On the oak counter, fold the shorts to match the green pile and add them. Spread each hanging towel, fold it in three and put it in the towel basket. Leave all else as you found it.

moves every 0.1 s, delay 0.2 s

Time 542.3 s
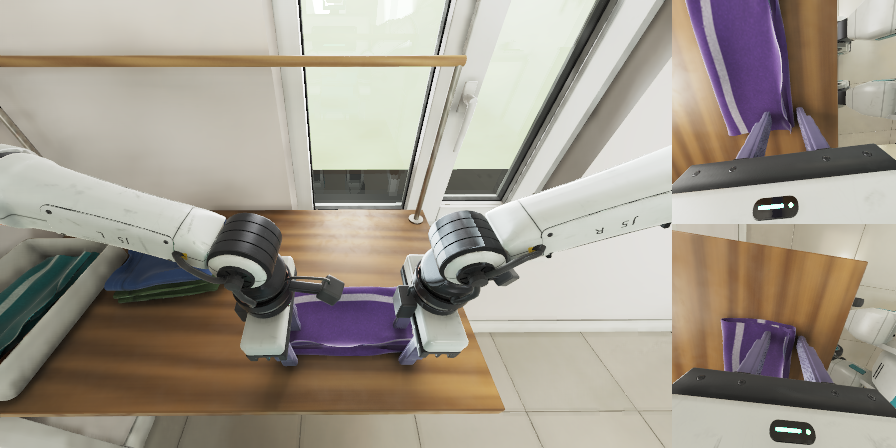C542 R531617299495600506501506400050e598511287 L482617298505600506501506400047e408524293 E500542

hold
hold
R500503500500500501495 L500503500499500499495
R500503501 L500502501500500499500
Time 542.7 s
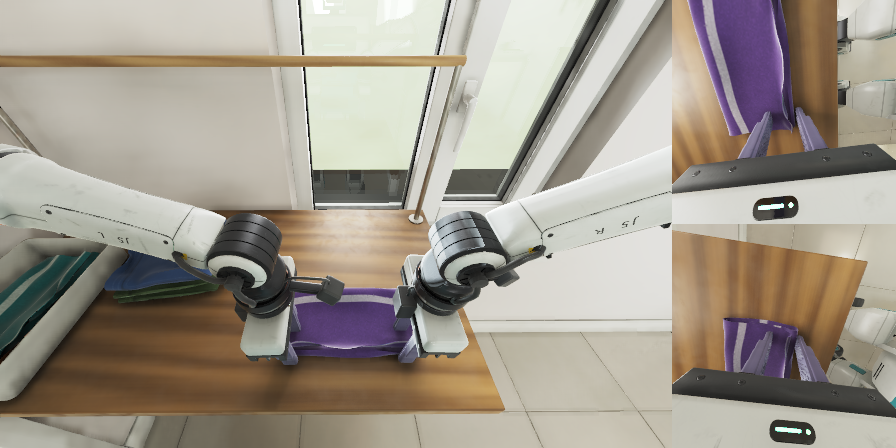C542 R531617299495600506501506400042e598511287 L482617298505600507501506400044e408524293 E500542

R501503502500500500495 L500502502500500500493
R501503503 L500502503
R500503503501500500495 L499502502500500500496
R500503503 L499503503501500500500
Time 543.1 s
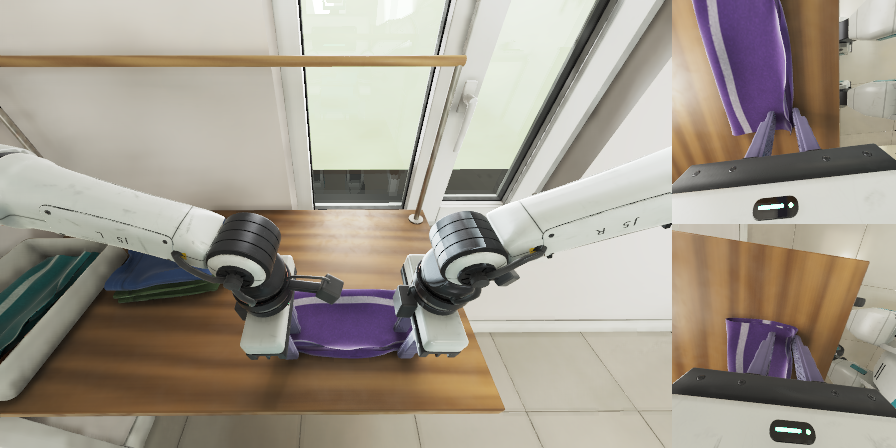C542 R531617299494600507501507400032e598511287 L482617299506600507501507400032e408524293 E500542

R501503503501500500494e502507502 L499503503501500500495
R501503504 L499503503
R501503503501500500494 L499503502501500500495
R501503503 L499503503
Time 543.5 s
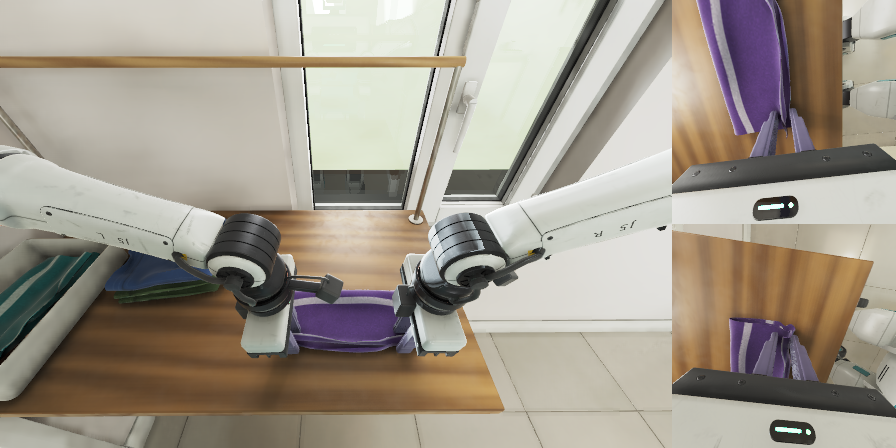C542 R531618301494599509501509400019e599512287 L482617301506599509501509400018e407524293 E500542

R501503503501500500495 L499503502501499501495
R501503503502500500500 L499503503501499501500
R501503503502500500493 L499503503502500500493
R501504503502500500493 L499503503502500500493
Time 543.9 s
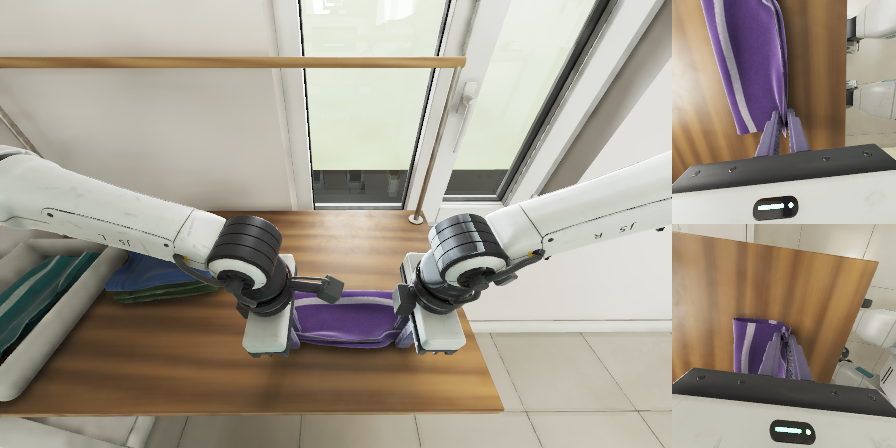C542 R531617302494599511501511401014e599512287 L482617301505599511501511401014e408524293 E500542

R501504503503501500495 L499503503503500500494
R501504503504501500495 L499503504504500500494
R501504503504500500500e503507501 L499503503504499500495
R501504504503500500500e505511501 L499503504503499500500
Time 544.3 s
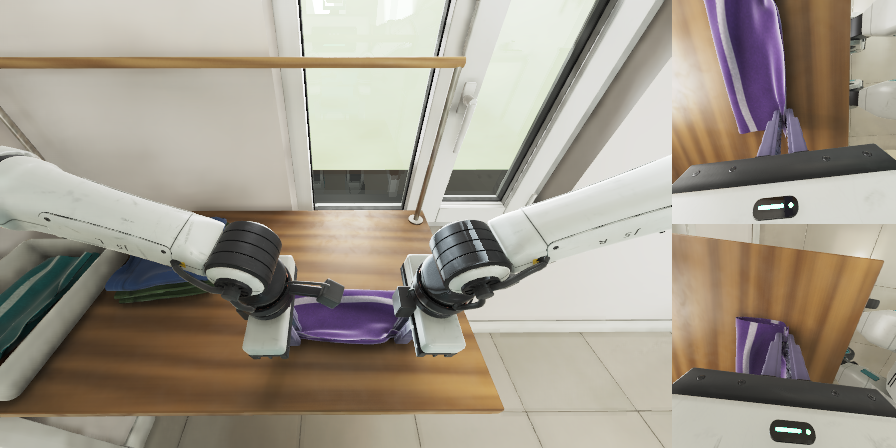C542 R531617303494598516500516401008e599512287 L482617302506599516501516401010e408524293 E500542

Re504510501 L498503504502500501500
hold
hold
hold
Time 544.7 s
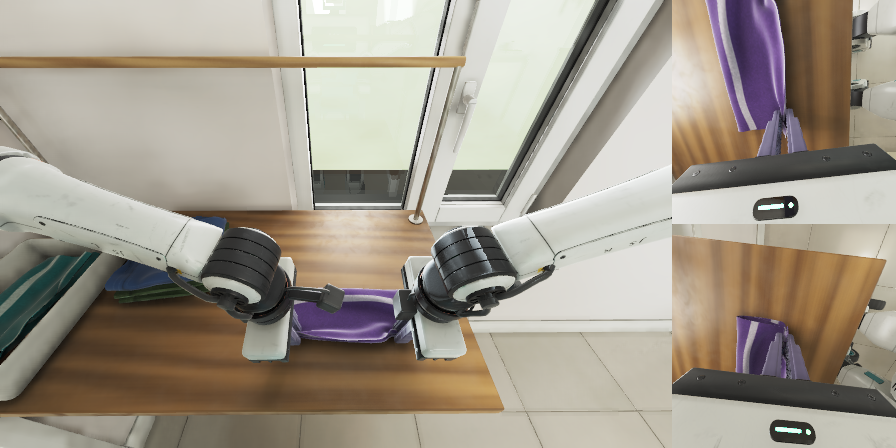C542 R531617303494598518501518402008e600515287 L482617302506598518501518402010e408523293 E500542

hold
R502501505502500500500 L498501505501500500500
R502498505 L498497505502500500500
R501492504 L499492504
R500486504502500500500 L500486503502500500500
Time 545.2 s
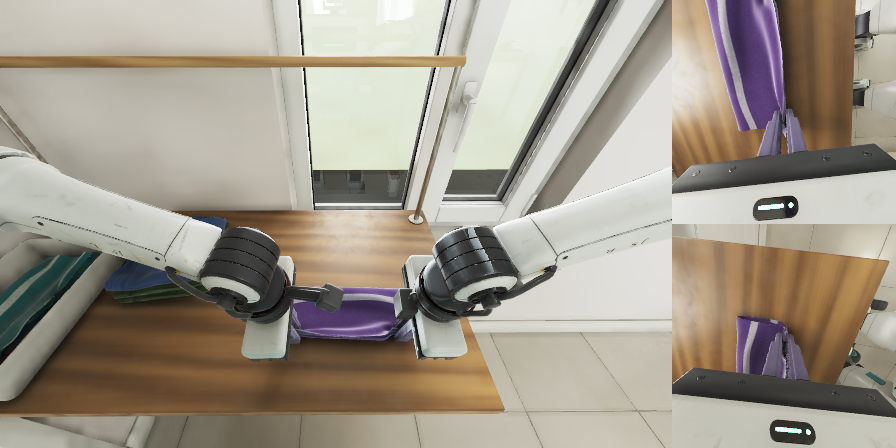C542 R531617303494598520501520402007e601514286 L482616303506598520501520402008e408523292 E500542

R500484504 L500483504
R500483504502500500500 L500483504502500500500
R500483504 L500484504
R500485503501500500500 L500485504501500500500
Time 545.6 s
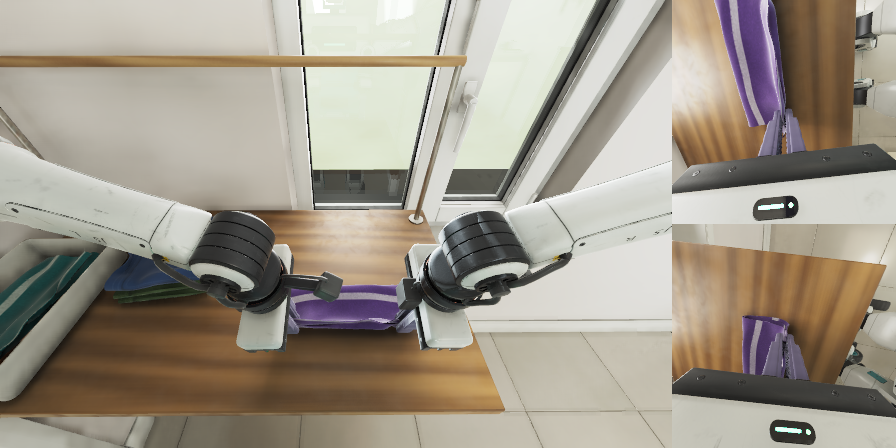C542 R531610305494597522501522403007e603511284 L482609305506597522501522403008e407519291 E500542

R500489503501500500500 L500489503501500500500
R500493502 L500493502
R500497501
L500499500
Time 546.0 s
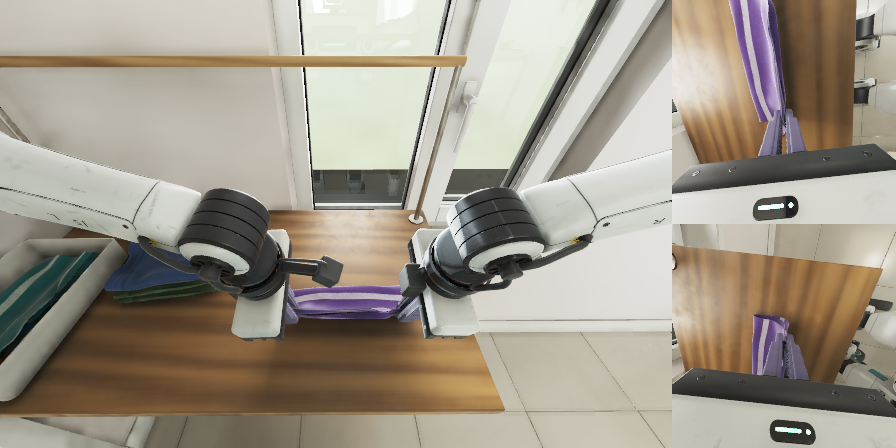C542 R531605306493597523501524403007e604509282 L482604306506597524501524403008e406517289 E500542

R500500500
hold
R500499500501500500500 L500499500
R500494503 L500494503501500500500
R500487506502501499500 L500487506502500500500
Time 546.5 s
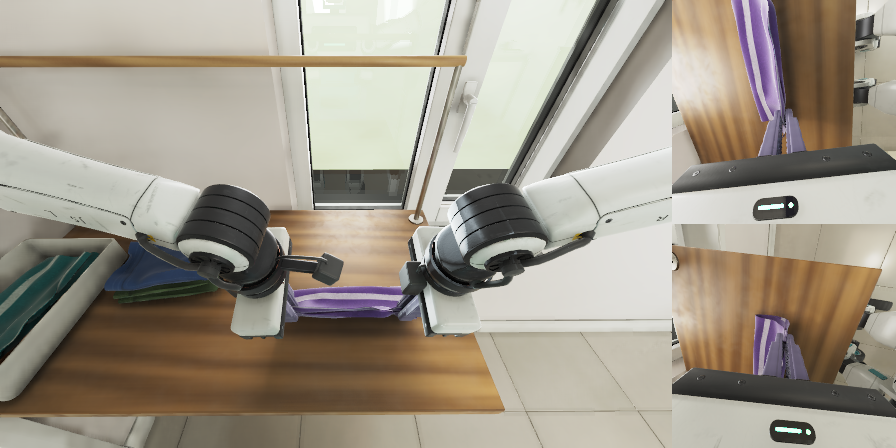C542 R531604307493597524501524403007e604508282 L482604306506597524501524403008e406516289 E500542

R500478511503501499500 L500479508503500500500e498487494
R500472514503500500500 L500473510504500500500e497485493
R500471516503500500500 L500471511504499500500e498485493
R500473517503500500500 L500473511503499501500e500486494
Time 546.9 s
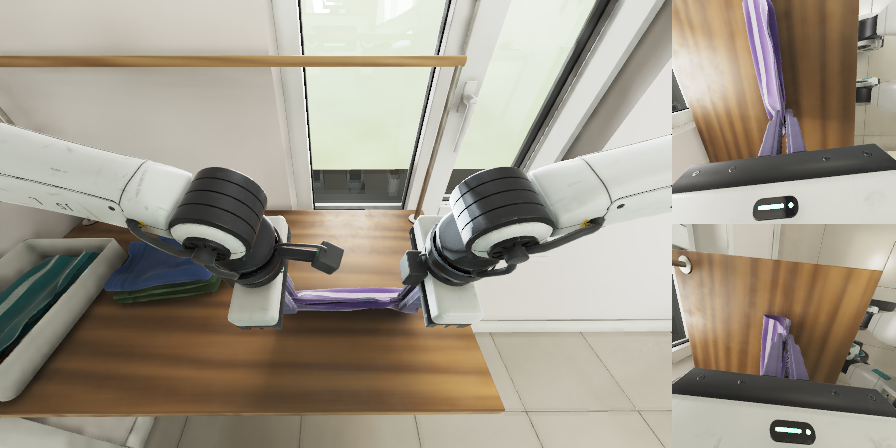C542 R531597310494596527500527404007e605505279 L482597309506596528501528404008e405512287 E500542

R502477519503498501500 L502477510502498501500e505488497
R504480521503496501500 L507480508502496501500
R508481523502493501500 L512481508502492502500
R511481527502490501500 L516481509502489502500
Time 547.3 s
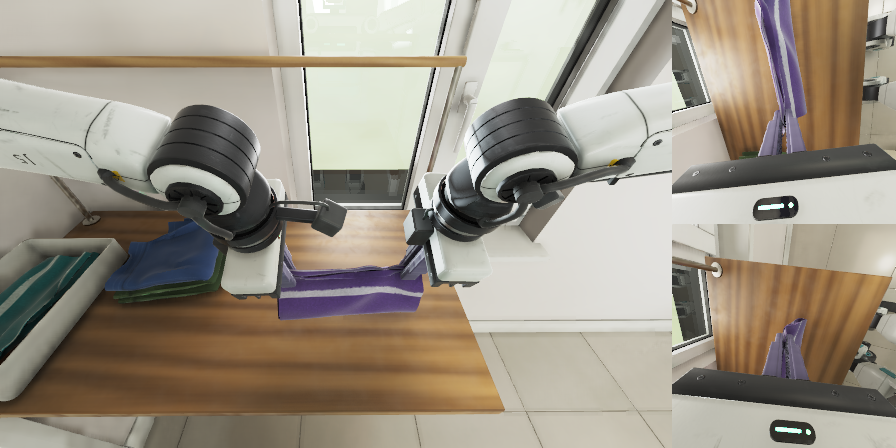C542 R532586318493595531502532405007e607503276 L482585314505595532504532405008e407506286 E500542

R513481529503487501500 L520481510503487501500
R515482530503485501500 L522481510503486500500
R516483531503485501500e510508494 L524482509503485500500
R517483531503484500500e507506496 L525483509503484500490
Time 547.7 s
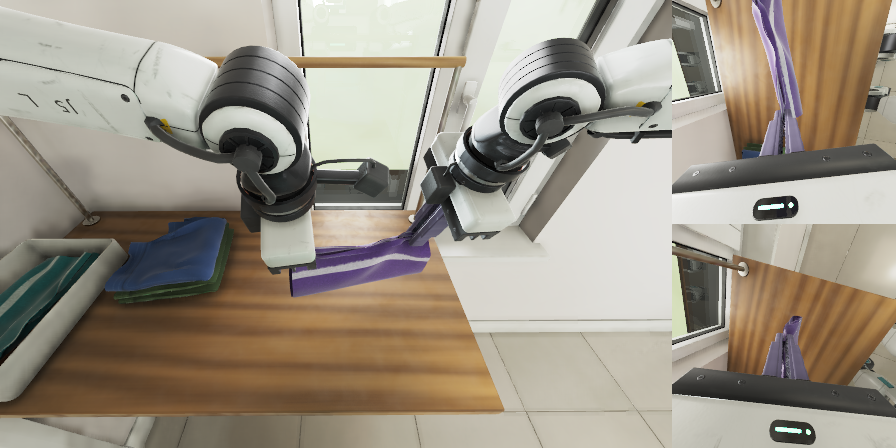C542 R537576332484593533520535409007e613507273 L491576318496593535522535409005e420500288 E500542

R517484529503484500500 L524485508503484500500
R515487527503485500500 L523487507503485500500
R513489523503487500500 L521488506503488500500
R512491519502489500500 L517490505502490500500
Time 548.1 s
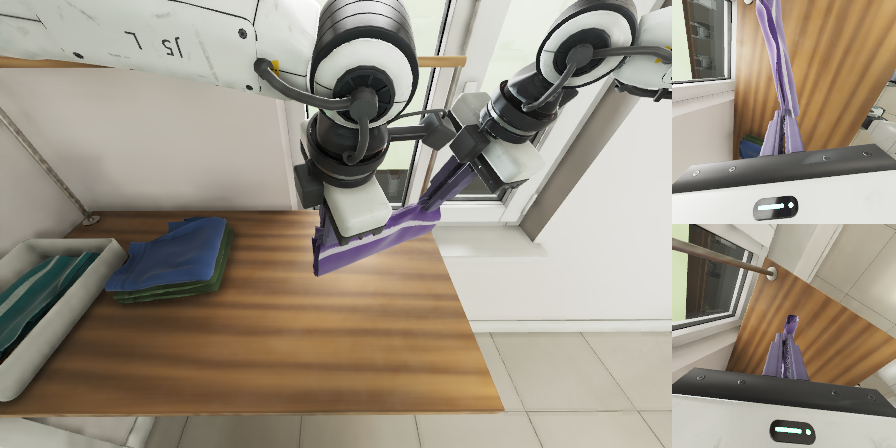C542 R544569345476592531541539417007e615510272 L502569322486592537543539419005e437496289 E500542

R509493514502492500500 L512494504501492500500
R505496509501495499500 L508497502501495500500
R502498504 L503498501
R500499501501500500500
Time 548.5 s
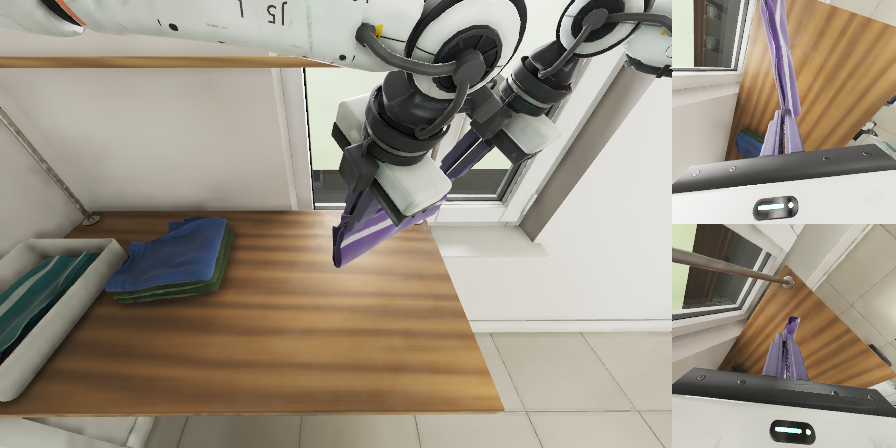C542 R548566351472591530551540424007e615512274 L508566323482591537552541425005e447495288 E500542

R500500500
hold
hold
L500500500500499500500
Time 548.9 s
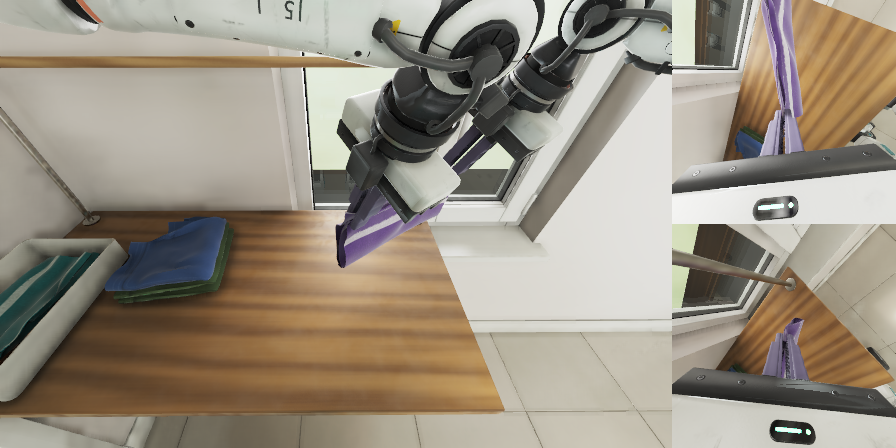C542 R549566352472591530551541425007e615512274 L508565323481591537553541426005e447495288 E500542

hold
B500500503
B499500509
B497500518
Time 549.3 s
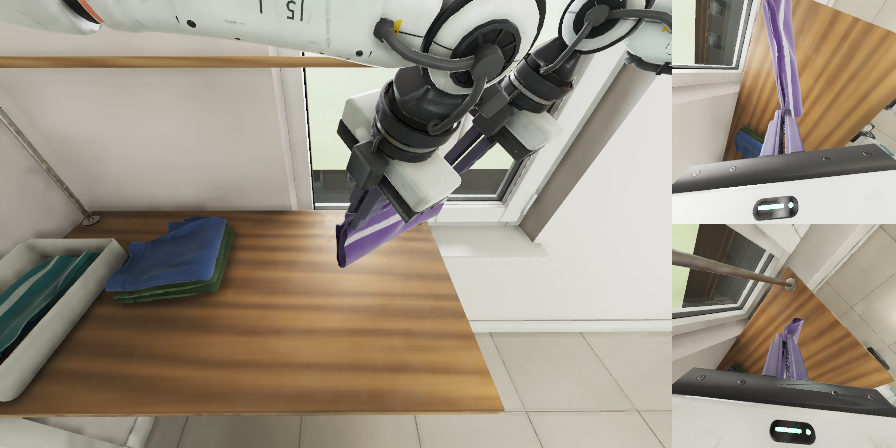C542 R549566352472591530551541425007e615512274 L508565323481591537553541426005e447495288 E500542

B496500527
R499500500 L499500499 B495500536
B494500544
R499500500 L499500500 B493500551
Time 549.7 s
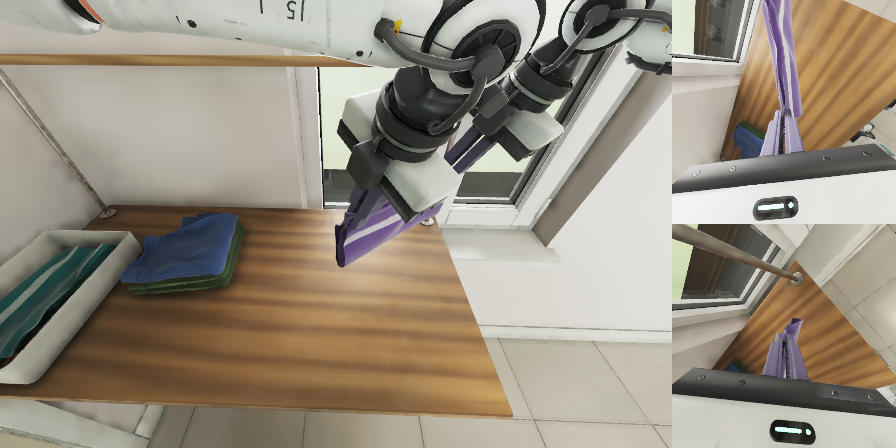C542 R549566352472591530551541425007e614512275 L508565323481591537553541426005e446495287 E500542

R499499500 B492499557
L499500500 B491499563
R500500500500499500500 B490499568
B490500572
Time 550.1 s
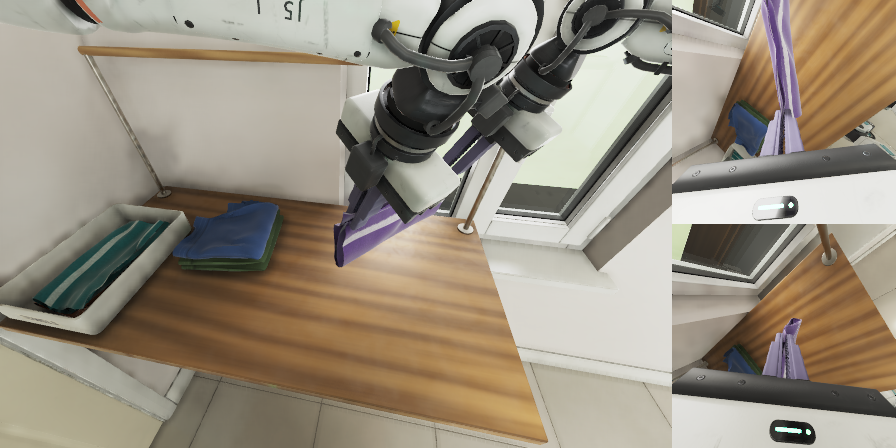C542 R548566352472591530551541424007e613512276 L508566323481591537553541426005e445495286 E500542

B490500576
B489499578
B489499579
R500499500 B489499579
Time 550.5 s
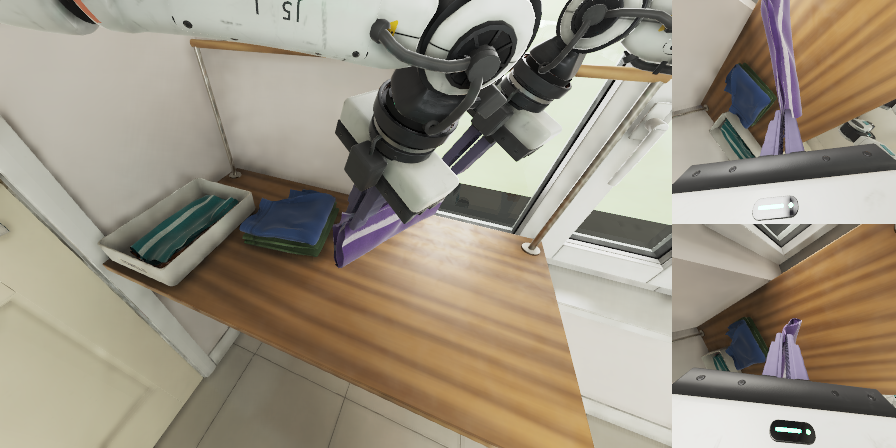C542 R548566352472591529552540425007e615512274 L508566323481591537553541426005e447495288 E500542

B489499578
B489499576
B490499573
B491500569
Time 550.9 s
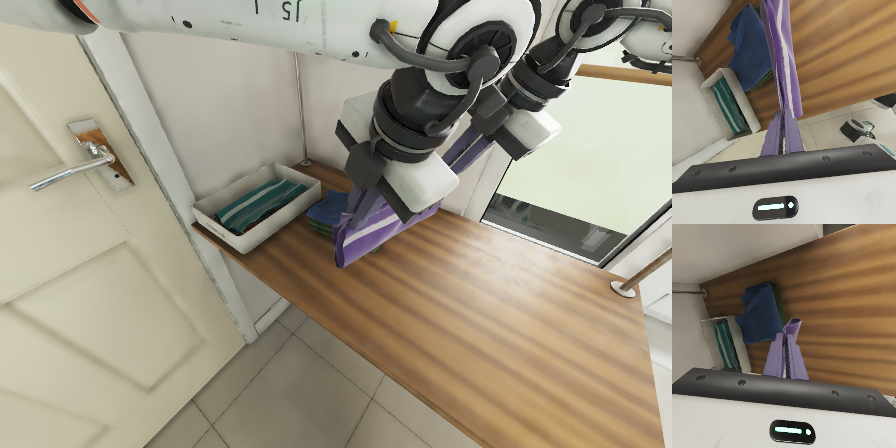C542 R548566352472591530552540425007e613512277 L508566323481591537553541426005e444495285 E500542

B491500564
B492500558
R501500499 B493499551
B494499544
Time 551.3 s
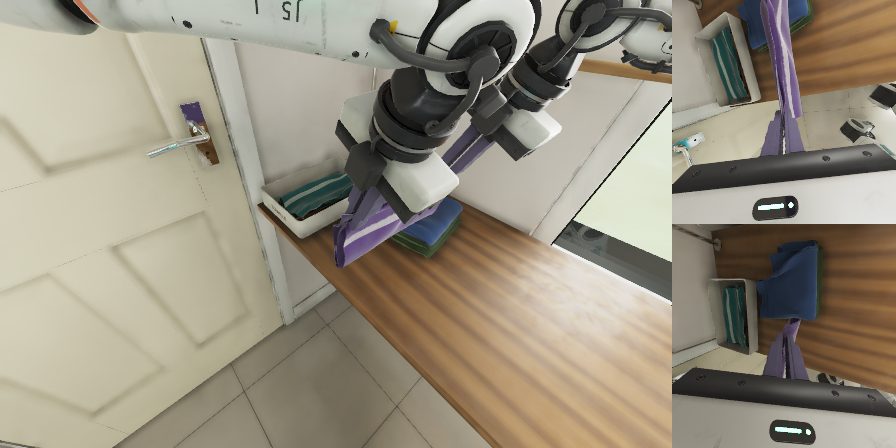C542 R548566352472591530552541425006e615512274 L508566323481591537553541426005e447495288 E500542

L501500500 B495500537
B496500528
R501500500 B497500519
L501500500 B498500511
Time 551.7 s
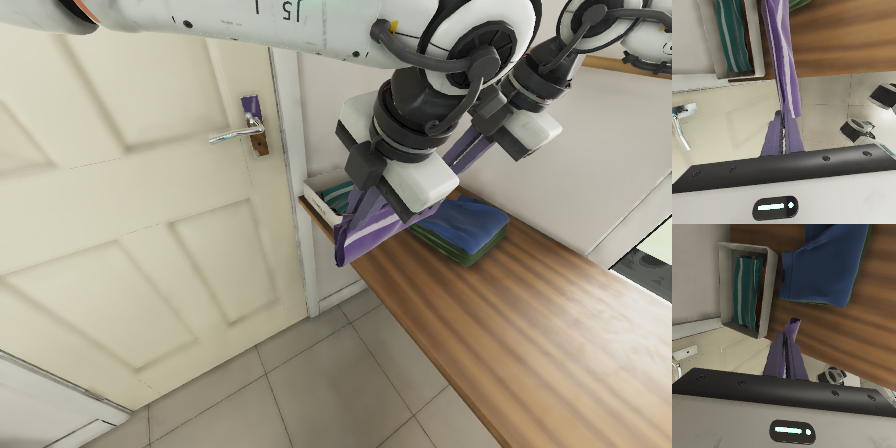C542 R548566352472591530552541425006e615512274 L508566323481591537553541426005e447495288 E500542

R501500500500501500500 L501500500 B502500503
B513500496
B527500490
R501502502 B540500486
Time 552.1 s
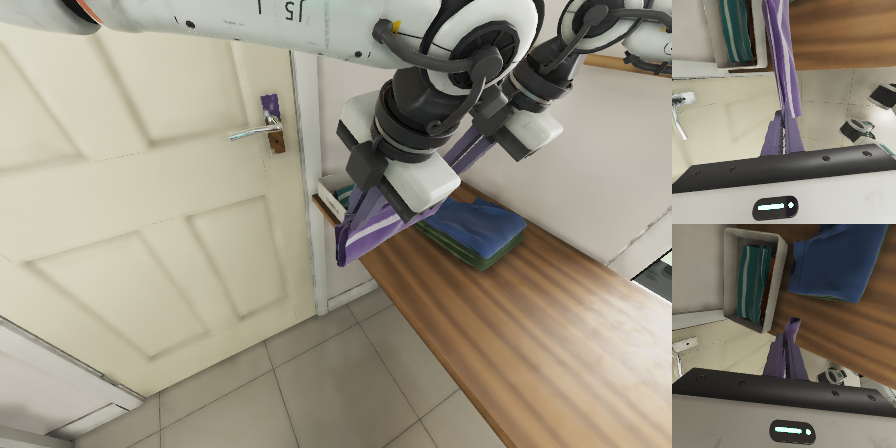C542 R549566352472591530551541425006e615512275 L508565324481591537553541426005e447495289 E500542

L500501502499500500500 B550499483
B556499482
B557499481
B555499481
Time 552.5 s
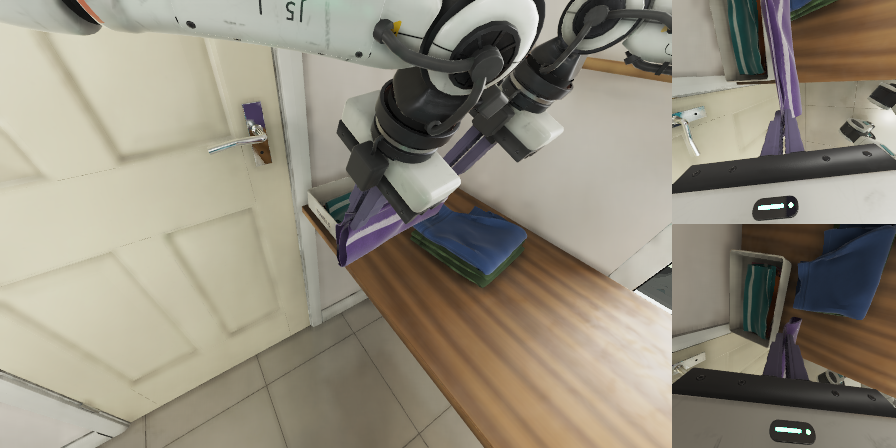C542 R549566352472591530551541425006e616512276 L508565323481591537553541426005e448495292 E500542

L500500499 B549499483
B540499486
B527500491
B512500496
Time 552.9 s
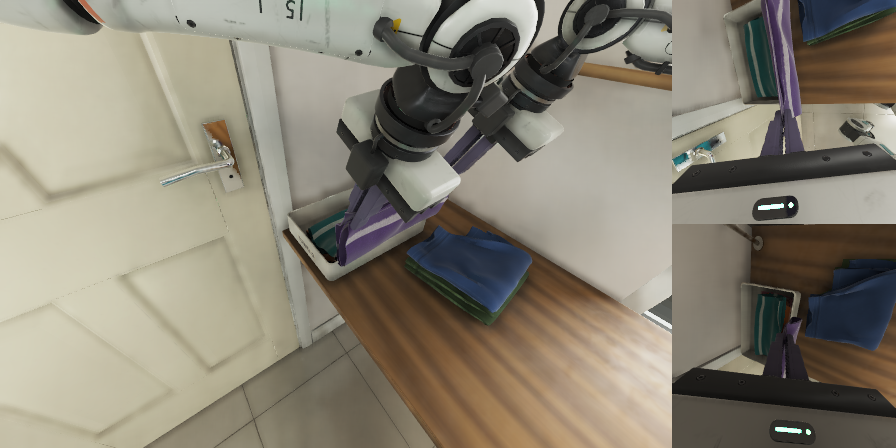C542 R549566352472591530551540424006e615512275 L508566323481591536553541426005e447495290 E500542

hold
hold
hold
hold
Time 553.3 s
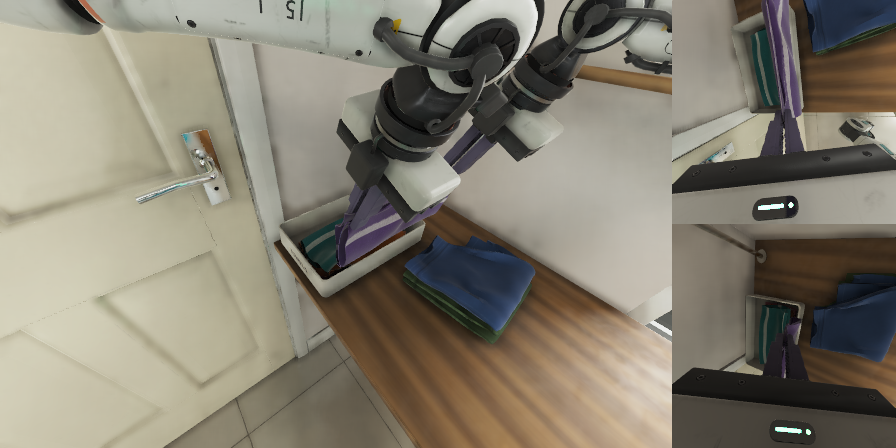C542 R549566352472591530551541425006e615512274 L508565323481591537553541426005e447495288 E500542

hold
hold
hold
hold
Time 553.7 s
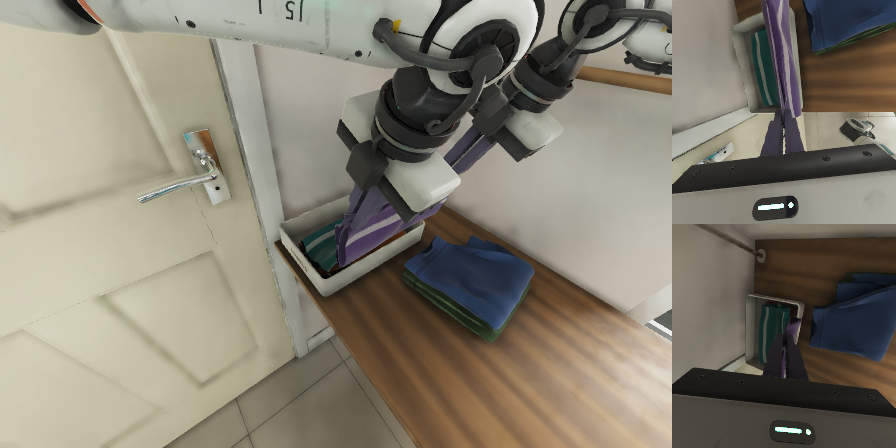C542 R549566352472591530551541424006e615512274 L508566323481591537553541426005e447495288 E500542

hold
hold
hold
hold
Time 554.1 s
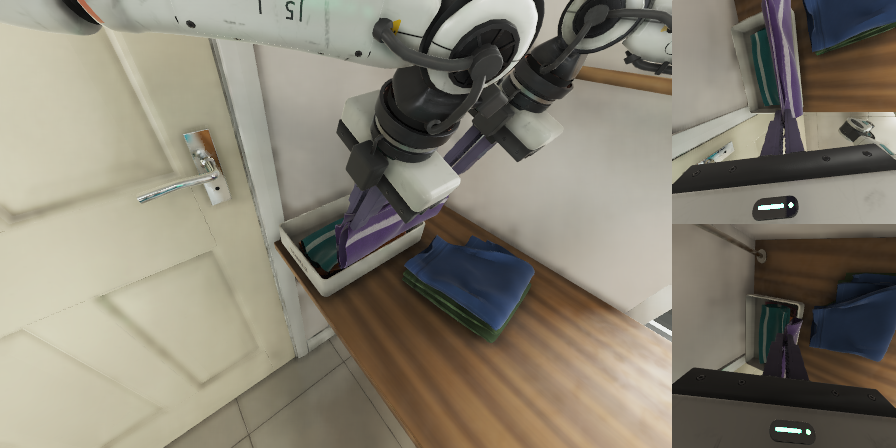C542 R549566352472591530551541424006e615512274 L508566323481591537553541426005e447495288 E500542

hold
hold
R499500501 L500500501
R497502505 L497502505
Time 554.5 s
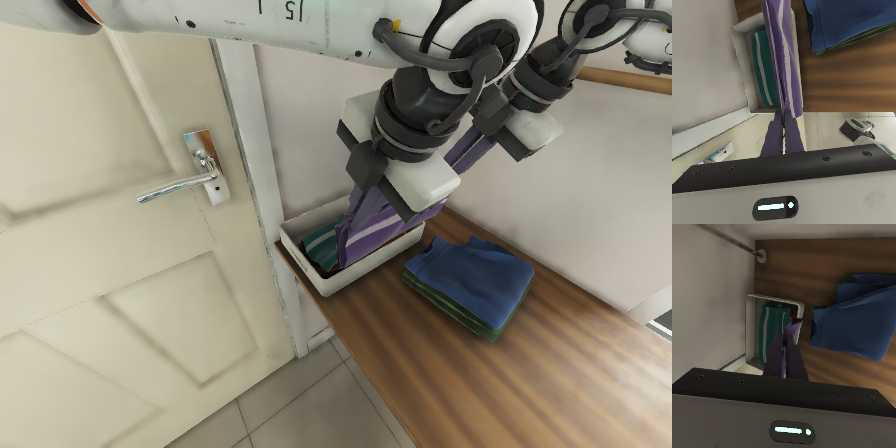C542 R549566352472591530551541424006e615512274 L508566323481591537553541426005e447495288 E500542

R493504511 L493504510
R488506518 L488506518
R484507523501500501500 L484508523501499500500
R483508525 L483509524
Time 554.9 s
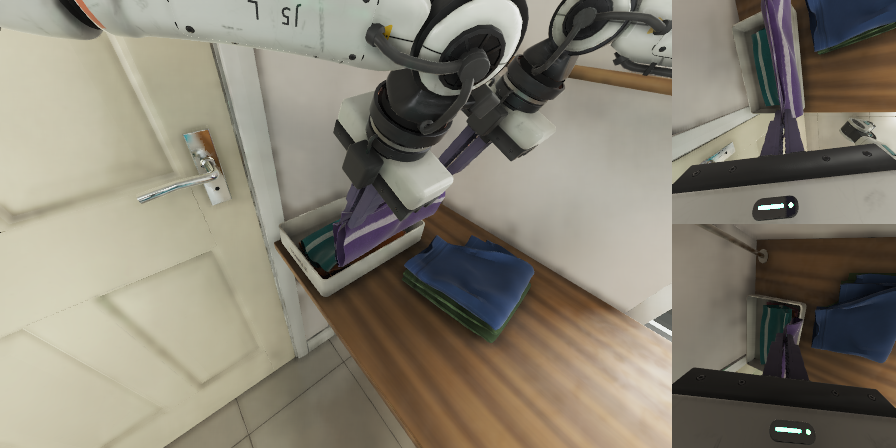C542 R546567355472591530551541424006e611512278 L506567327481591537553541426005e445497289 E500542

R484509524 L483509524501500501500
R485508522502500501500 L484508522502500501500
R486507521 L486508520
R487507520502500501500 L487508519502500501500
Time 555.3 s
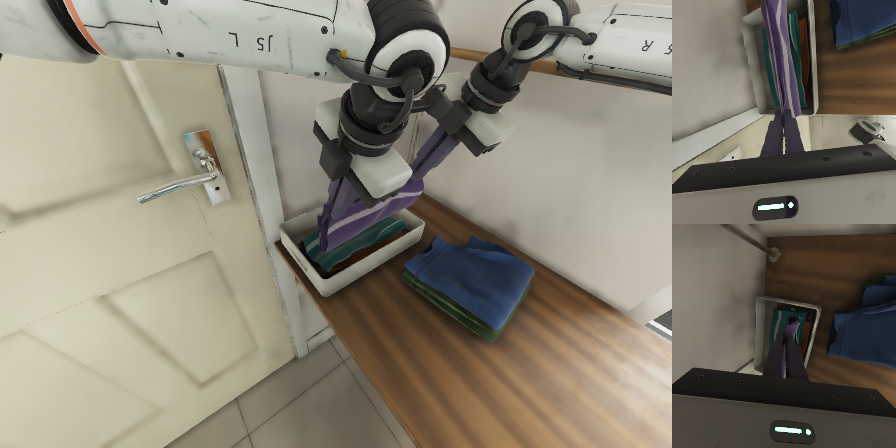C542 R539571366471591530551542425006e602514285 L499571337480591537553542427005e440500291 E500542

R487508519502500501500 L486507519
R488508517502500501500 L488508517501500501500
R489509516 L489509516501500501500
R490511515 L489510515
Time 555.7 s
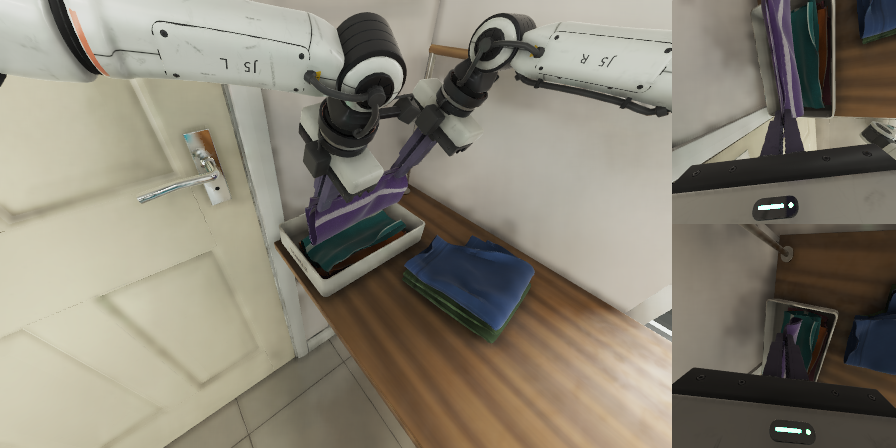C542 R533574374469590532551544426006e595517291 L493574346479589539553544428005e437503293 E500542

R490512514501500500500 L490512514
R491513513 L491514513
R492514512 L491514512
R494514510 L493514509
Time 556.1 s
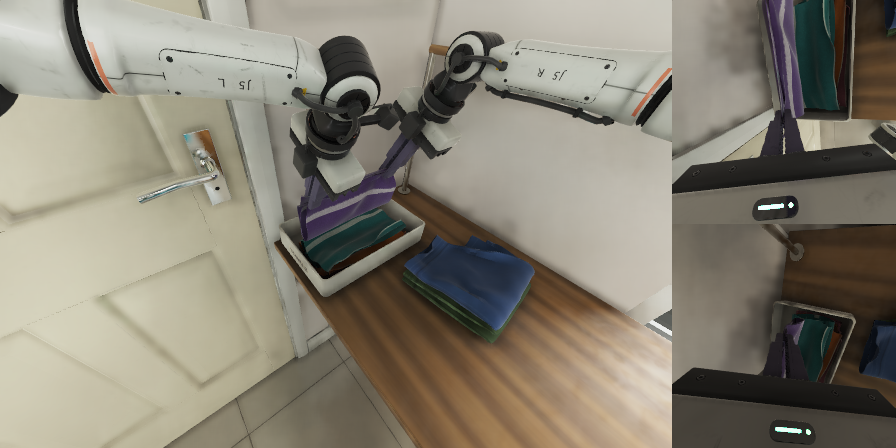C542 R528580382469589533551545427006e588521295 L487580353478589540553545428005e435507294 E500542

R496514506 L496513505
R499512501 L500512501
R502511497499500499500 L503512497499500499500
R505511494 L505511493498500498500
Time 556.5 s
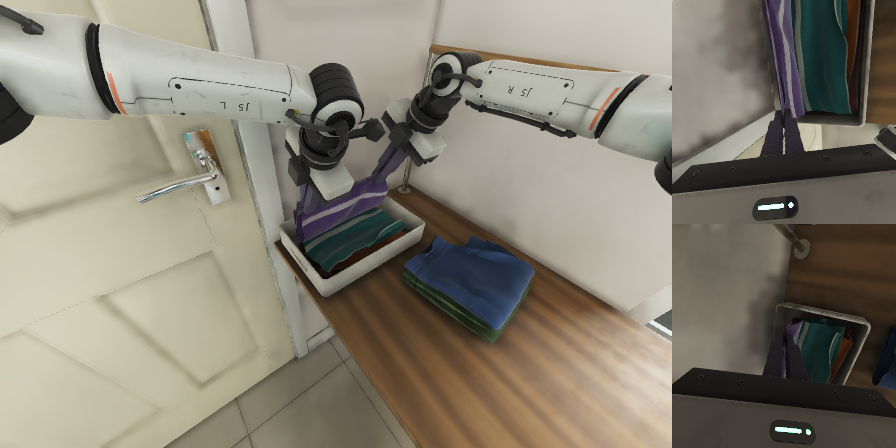C542 R526586384469589533551545427006e585525297 L485585356478589540553545428005e435510296 E500542

R506511493498500498500e504498498 L505510492498500498500
R506510492497500498500 L505510492498500499500
R505509492498500499500 L505510492498500499500
R506510492498500498500 L506510492497500498500
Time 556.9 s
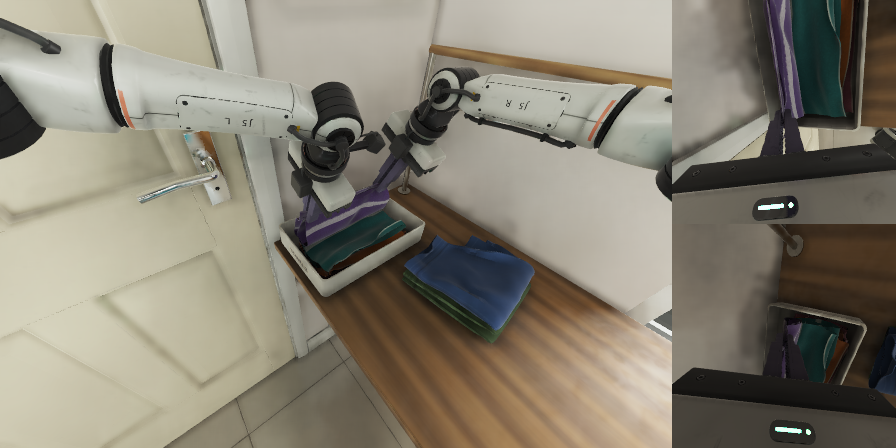C542 R528591381471591530552542425006e586525296 L488591353481591538554542427005e435512297 E500542

R506509492497500498500 L506509491497500498500
R506509492497500498500 L506509491497500498500
R507511491497500498500 L506511492497500498500
R507513491497500498500 L507513491497500498500
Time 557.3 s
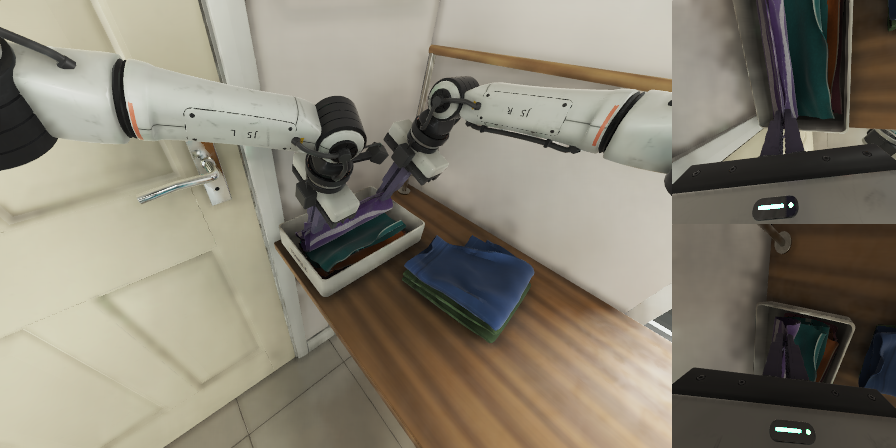C542 R530595378473592528553538424006e588526296 L490595349483592534554538425005e435514297 E500542

R507514490496500498500 L507514490497500497500
R507515490496500497500 L507515490496500497500
R507515490496500497500 L506515491496500497500
R505513492497500498500 L505512492497500498500
